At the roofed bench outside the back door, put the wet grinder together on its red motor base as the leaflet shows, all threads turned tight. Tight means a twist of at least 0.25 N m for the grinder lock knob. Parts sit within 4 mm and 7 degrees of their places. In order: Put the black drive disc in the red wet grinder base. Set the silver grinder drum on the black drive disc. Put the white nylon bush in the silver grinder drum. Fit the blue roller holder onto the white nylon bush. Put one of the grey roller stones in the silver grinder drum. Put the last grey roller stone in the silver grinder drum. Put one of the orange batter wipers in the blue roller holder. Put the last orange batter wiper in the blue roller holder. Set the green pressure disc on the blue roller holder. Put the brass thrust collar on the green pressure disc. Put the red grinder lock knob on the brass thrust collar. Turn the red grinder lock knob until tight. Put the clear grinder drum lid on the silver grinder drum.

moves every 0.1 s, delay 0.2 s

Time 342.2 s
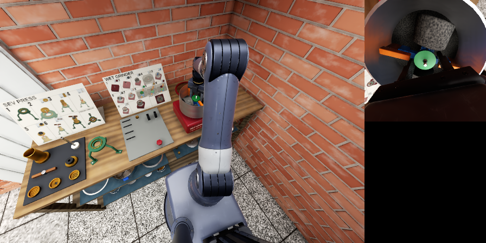C554 R524640398501600499586499448060e527539325

R493479499500499500500
R481470498500497500500
R467467498500494500500
R452469498500491500500
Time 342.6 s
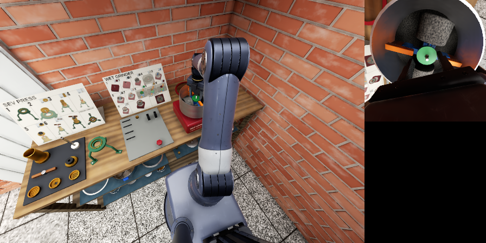C554 R522634398501600499586499449060e527538323

R441476497500489500480
R435490497500489501500
R434505497500488501500
R437518498500488500500
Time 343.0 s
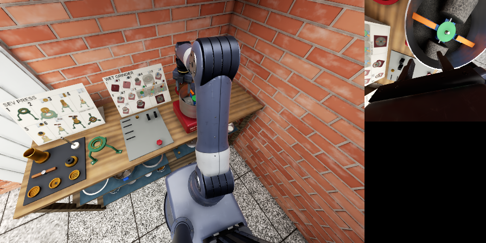C554 R500622397501600500592499462056e520536320

R439525498500489500500
R439529497500489501500
R440529497500489501500
R440531497500489501500
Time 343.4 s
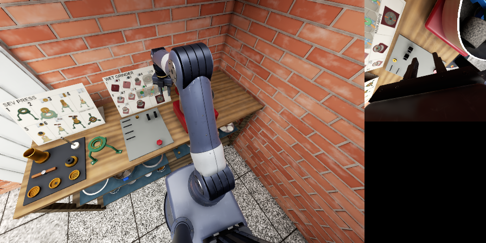C554 R472631396501600500598499478040e507542324

R441533498501490501500
R444535498501490501500
R446538498500489501500
R449541498500490501500
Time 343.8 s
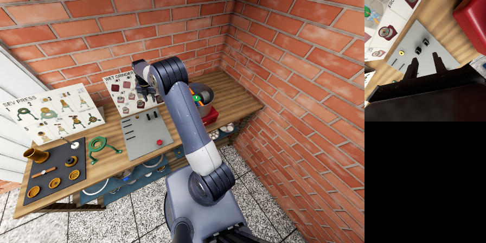C554 R446645395501600500600499494040e492553330

R453543498500491501500
R461539498500492501500
R470532499501493501500
R481522500501496501500
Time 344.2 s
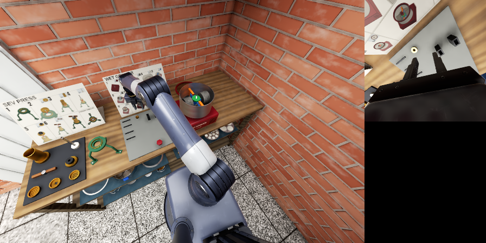C554 R426660394501600499600499507040e477572335

R489514500500498501500
R495507500500499501500
R498504499
hold
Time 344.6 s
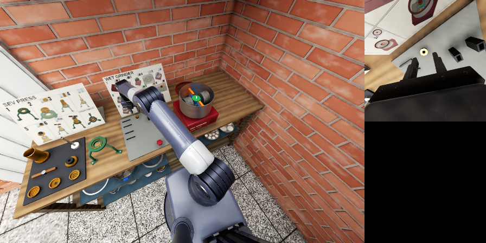C554 R416672394500600499599500515040e471585336

R501499500500499500500
R501499500
hold
hold
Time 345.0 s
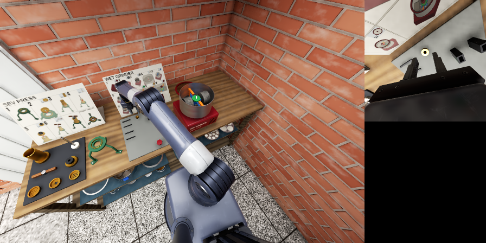C554 R415672394500600500599500516040e470586336

hold
hold
hold
R502498500
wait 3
R501507499
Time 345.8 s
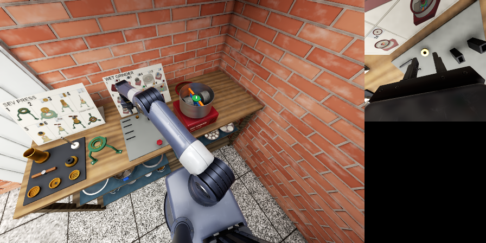C554 R415672394500600500599500516040e471586336

R501515499
R501521499
R501521500
R501517500
